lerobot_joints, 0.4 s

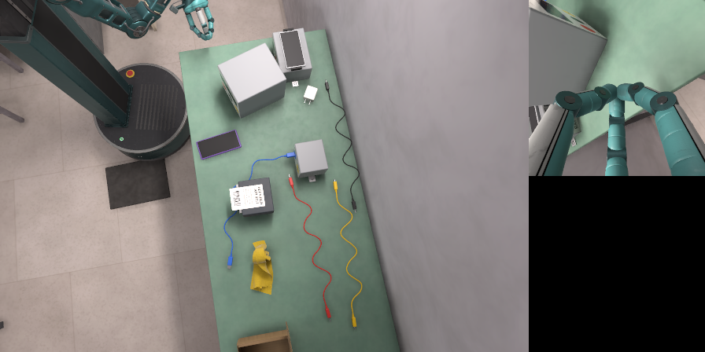R joints -38 17 106 -96 -100 -124, 473 33 94, 34 -68 -65, -29 58 -76, 0, tips 0 -8 152, 7 4 153, -7 4 153. Torso joints 557. Base. Camera 723 -719 1253, -1 19 -98, 100 5 0
{"j1.pos": -38.2, "j2.pos": 17.4, "j3.pos": 105.7, "j4.pos": -96.0, "j5.pos": -99.8, "j6.pos": -123.8, "grip.pos": 0, "thumb_x.pos": 0.0, "thumb_y.pos": -7.7, "thumb_z.pos": 152.5, "index_x.pos": 7.0, "index_y.pos": 4.0, "index_z.pos": 152.6, "middle_x.pos": -6.9, "middle_y.pos": 4.0, "middle_z.pos": 152.9, "t1.pos": 556.8, "forward.pos": 0.0, "left.pos": 0.0, "turn_left.pos": 0.0}

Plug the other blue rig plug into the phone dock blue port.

{"j1.pos": -28.3, "j2.pos": 32.6, "j3.pos": 73.3, "j4.pos": -97.7, "j5.pos": -99.0, "j6.pos": -106.6, "grip.pos": 0, "thumb_x.pos": 0.0, "thumb_y.pos": -4.8, "thumb_z.pos": 150.6, "index_x.pos": 2.8, "index_y.pos": 1.9, "index_z.pos": 149.6, "middle_x.pos": -2.8, "middle_y.pos": 1.9, "middle_z.pos": 149.9, "t1.pos": 556.8, "forward.pos": 0.1, "left.pos": 0.0, "turn_left.pos": 0.0}
